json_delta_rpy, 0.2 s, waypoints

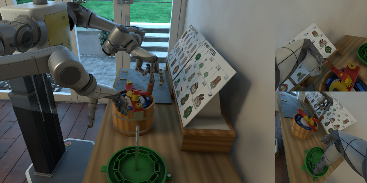R 462 -409 1056, 0 0 -100, 68 73 0, 104, tips 9 -10 133, 25 112 135, 6 113 135, -11 113 131. L 588 -139 1074, 22 -11 -97, -96 16 -24, 0, tips 22 -48 87, 19 -52 134, 6 -47 80, -11 -43 71. Base. Camera 637 -931 1463, -11 86 -50, 99 14 2

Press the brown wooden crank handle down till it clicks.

{"right": {"position": {"x": -0.4, "y": 0.0, "z": 0.2}, "thumb": {"thumb_x": 0.0, "thumb_y": 0.1, "thumb_z": 0.0}, "index": {"index_x": 0.0, "index_y": -0.1, "index_z": 0.0}, "middle": {"middle_x": 0.0, "middle_y": -0.1, "middle_z": 0.0}, "ring": {"ring_x": 0.0, "ring_y": -0.1, "ring_z": 0.0}}, "left": {"position": {"x": -1.3, "y": 0.2, "z": 9.4}, "rotation": {"roll": 0.6, "pitch": 1.2, "yaw": 1.5}, "thumb": {"thumb_x": 0.4, "thumb_y": 0.2, "thumb_z": 0.0}, "index": {"index_x": 1.0, "index_y": 6.0, "index_z": -2.4}, "middle": {"middle_x": 0.0, "middle_y": 0.0, "middle_z": -0.1}, "ring": {"ring_x": 0.0, "ring_y": 0.0, "ring_z": -0.1}}, "base": {"forward": 0.1, "left": 0.0, "turn_left": 0.0}}
